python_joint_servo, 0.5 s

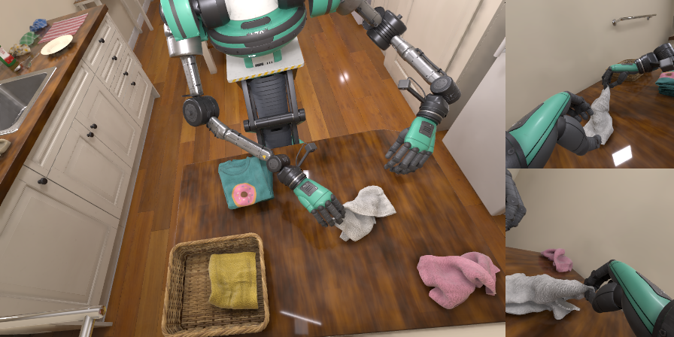R joints 39 7 -58 69 -14 -15 57, 591 133 871, 45 43 -78, 69 38 61, 0, tips 14 46 121, 25 54 125, 4 57 125, -13 49 122, -28 51 109. L joints -4 43 10 97 95 -56 -34, 462 311 906, 11 -51 -85, -88 35 -33, 40, tips 15 -19 125, 21 -74 125, 4 -74 125, -13 -75 122, -28 -76 109. Torso joints 317. Base. Camera 853 16 1556, -56 -13 -82, 7 98 -20
right.servo_j([0.680, 0.127, -1.015, 1.199, -0.250, -0.259, 1.000])
right.gripper.move(0.000)
right.move_thumb(0.014, 0.046, 0.121)
right.move_index(0.025, 0.054, 0.125)
right.move_middle(0.004, 0.057, 0.125)
right.move_ring(-0.013, 0.049, 0.122)
right.move_little(-0.028, 0.051, 0.109)
left.servo_j([-0.075, 0.759, 0.170, 1.693, 1.653, -0.980, -0.595])
left.gripper.move(0.040)
left.move_thumb(0.015, -0.019, 0.125)
left.move_index(0.021, -0.074, 0.125)
left.move_middle(0.004, -0.074, 0.125)
left.move_ring(-0.013, -0.075, 0.122)
left.move_little(-0.028, -0.076, 0.109)
torso.move(0.317)
base.move(0.000, 0.000, 0.000)

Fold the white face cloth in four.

right.servo_j([0.624, 0.075, -0.935, 1.132, -0.154, -0.211, 0.822])
right.move_thumb(0.020, 0.073, 0.106)
right.move_index(0.019, 0.036, 0.116)
right.move_middle(0.005, 0.045, 0.120)
right.move_ring(-0.013, 0.050, 0.122)
right.move_little(-0.027, 0.051, 0.109)
left.servo_j([-0.046, 0.691, 0.102, 1.554, 1.649, -0.962, -0.724])
left.move_middle(0.004, -0.073, 0.125)
torso.move(0.363)
